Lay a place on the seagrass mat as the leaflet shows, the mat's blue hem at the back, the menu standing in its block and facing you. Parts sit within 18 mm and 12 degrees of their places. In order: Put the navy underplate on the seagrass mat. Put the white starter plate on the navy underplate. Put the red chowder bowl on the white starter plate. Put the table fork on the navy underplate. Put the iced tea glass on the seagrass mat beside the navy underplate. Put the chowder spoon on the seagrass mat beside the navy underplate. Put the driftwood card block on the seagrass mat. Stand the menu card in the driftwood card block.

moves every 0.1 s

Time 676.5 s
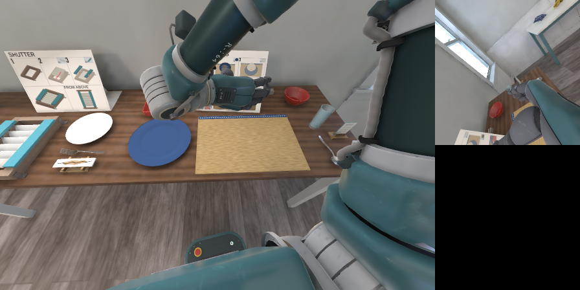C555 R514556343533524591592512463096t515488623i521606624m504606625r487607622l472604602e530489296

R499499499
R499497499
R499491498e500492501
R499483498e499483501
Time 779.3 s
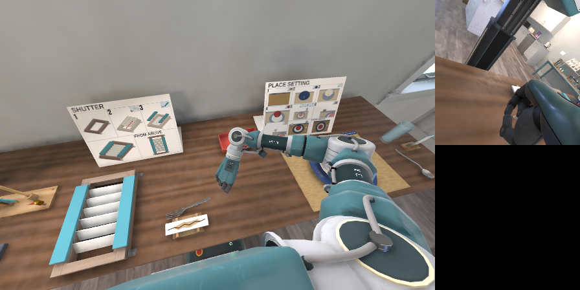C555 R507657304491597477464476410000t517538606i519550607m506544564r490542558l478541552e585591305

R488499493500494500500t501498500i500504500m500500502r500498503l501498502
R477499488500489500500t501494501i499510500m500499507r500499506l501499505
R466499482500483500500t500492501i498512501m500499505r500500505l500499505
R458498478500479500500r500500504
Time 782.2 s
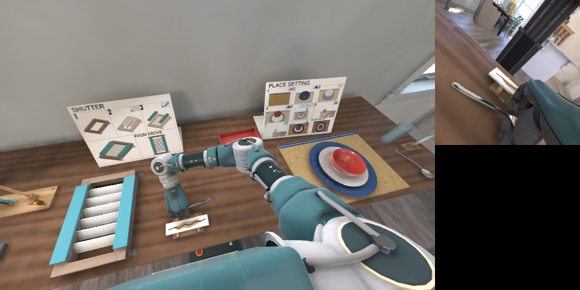C555 R463670285509597479539477411008t517530607i518563608m506543574r490540566l478539560e522605314

R500504499
R500503499
R499503499
R499503499
R500500499
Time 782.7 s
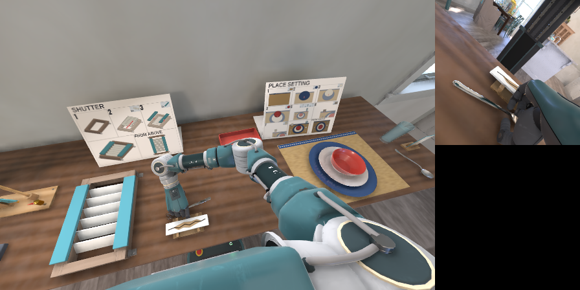C555 R463671285509597479539477411008t518531606i518563608m506543574r490540566l478539560e522606313

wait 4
Rt500500499
R499500499t500502500i500497500
Rt500505500i501495500
R499501499
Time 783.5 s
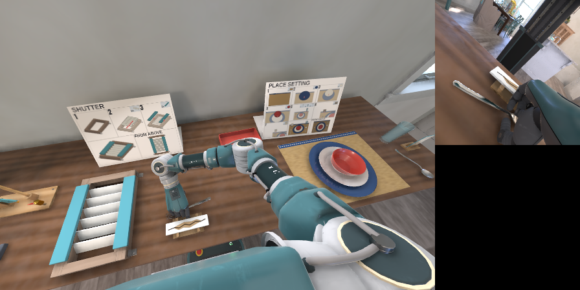C555 R463671285509597479539477411006t517531606i518562608m506543574r490540566l478539560e522605313

hold
Rt500498499i500498499
Rt500501498i500496498m500500498r500500498l500500498
Rt501502498i501495497m500500497r500500497l501500497
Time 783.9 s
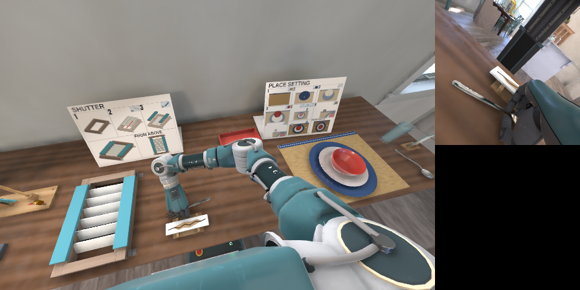C555 R463671285509597479539477411000t517535605i519557607m506543573r490540565l478539559e522606313

R500500499t501503499i501496498m500500497r500500497
Rt500503499m500500497r500500497l501501497
Rt499500502i499504502m500500502r500500502l500500502
R500500499t499499502i499502502m500500504
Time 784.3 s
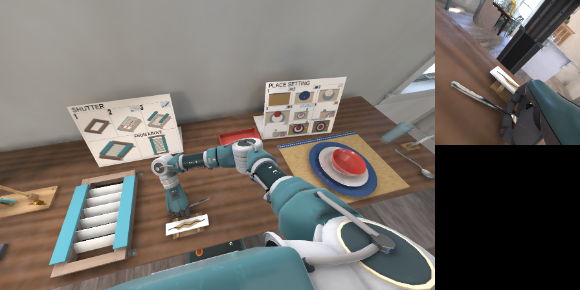C555 R463671285509597479539477411000t517536606i519557607m507543571r490540564l479539557e522606313

Rt500501500i500498500m500500503r500500502
Rt501504498i501495498m500500497r500500497l500500498
Ri501495498m500500497r500500497
R499500499t501504498m500500497r500500497l501500497
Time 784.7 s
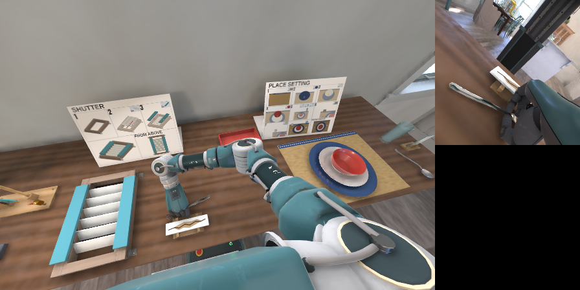C555 R463671285509597479539477411000t518537605i519554607m507543571r490540562l479539556e522606313

Rm500500497r500500497l501501498
Rm500500497l501501498
R500500499m500500497r500500497l500500498
Ri500496499m500500497r500500497l500500498
hold
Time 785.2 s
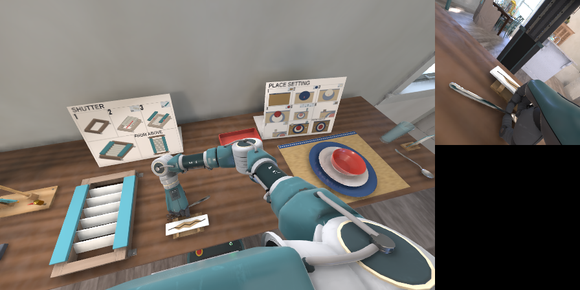C555 R463671285509597479539477411000t518537605i519554607m507543567r491540559l479540554e522606313

R500499499t500504499i501496498m500500497r500501498l500501498
R500496499
R499494499
R499491499m500501499r499501499l500501499
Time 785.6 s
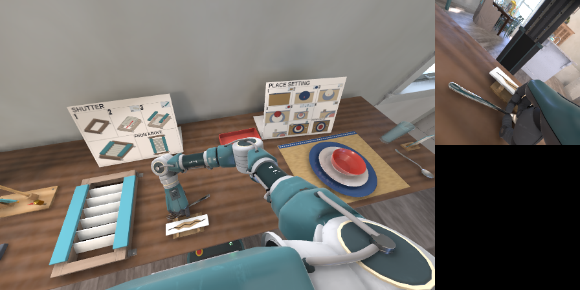C555 R463670285509597479539477411000t517537606i519554607m507543564r491541557l479541552e522605313

R500490499
R500488499
R500486499m500501499r500502499
R499484499
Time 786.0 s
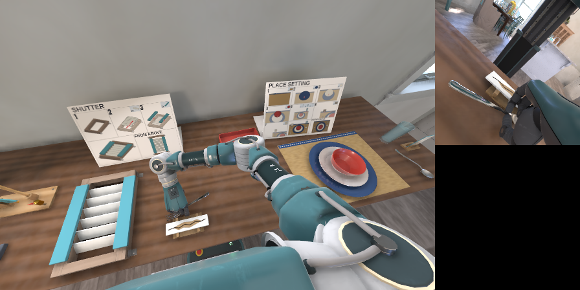C555 R463666284509597479539477411000t517537606i519554607m507545563r490542556l478542551e523604315

R500483499
R500484499
R500487499
hold
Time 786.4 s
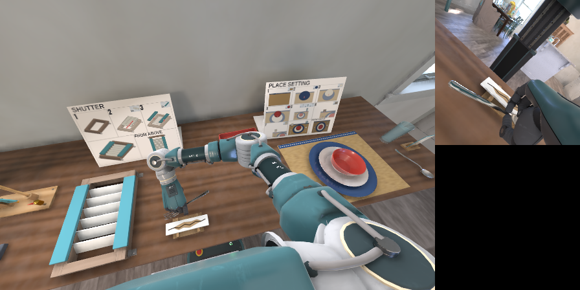C555 R463660285509597479539477411000t517537606i519554607m507545562r490543556l478542551e524601317

hold
hold
R511499503500505500500
R524499508500512500500
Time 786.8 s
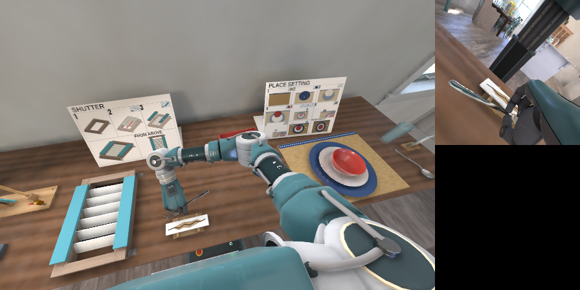C555 R465659285509597478537477410000t517537606i519554607m507545562r490543556l478542551e526601317

R540498515500519500500
R548498518499524501500
R553498521500526501500
R554498523500527500500
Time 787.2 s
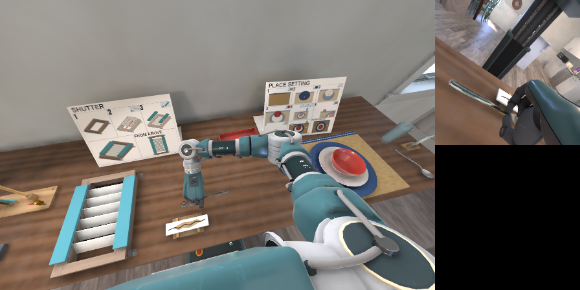C555 R482658292501597477508476403000t517537606i519554607m507545562r490543556l478542551e553599317

R553498525500527500500
R551498527499526500500
R550498529499525500500
R549498531500524500500
